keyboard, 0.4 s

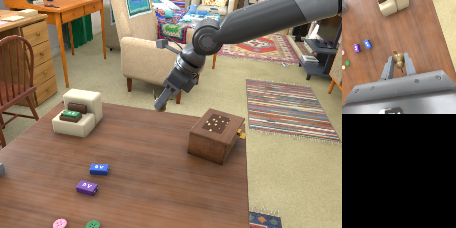R -9 359 693, -47 87 13, 29 1 96, 29. Camera 511, 3 50 87, 100 -5 0

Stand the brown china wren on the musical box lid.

> d100 f2 w8 e12 x5
